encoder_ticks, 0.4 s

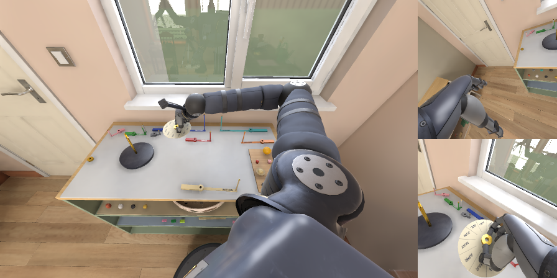R joints 86 70 -93 118 48 -63 96, 556 -297 176, 19 28 -94, 86 -50 2, 11, tips 18 28 107, 18 64 108, 6 45 63, -10 42 56, -22 42 51. L joints 31 88 7 121 88 -91 30, 415 400 372, 0 0 -100, -100 0 0, 96, tips 15 12 123, 21 -106 124, 4 -106 125, -13 -107 122, -28 -104 102. Torso joints 693. Base. Head -45 46. Camera 107 -57 605, 49 -49 -72, -71 -71 0
3029,2844,987,3388,2588,1335,3142,11,18,28,107,18,64,108,6,45,63,-10,42,56,-22,42,51,2396,3050,2124,3420,3054,1011,2394,96,15,12,123,21,-106,124,4,-106,125,-13,-107,122,-28,-104,102,693,0,0,2048,1536,2570

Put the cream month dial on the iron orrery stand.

3045,2642,991,3255,2588,1271,3206,0,18,37,103,20,53,104,6,44,63,-10,42,57,-21,41,51,2389,3062,2126,3418,3062,1021,2393,96,15,12,123,21,-106,124,4,-106,125,-13,-107,122,-28,-104,102,691,0,0,2048,1536,2570
